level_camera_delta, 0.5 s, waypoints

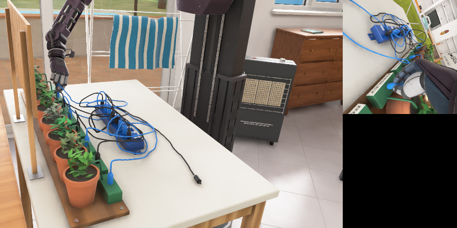R -396 461 1202, -23 95 -19, 63 -1 -77, 2, tips 13 33 104, 20 48 105, 5 49 105, -8 35 52, -18 34 47. Base. Camera 536, 4 40 92, 100 -9 0

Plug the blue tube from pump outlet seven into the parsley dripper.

R500506500501500500498t501512495i499494498m500492497r499500498l500500498 B500500500
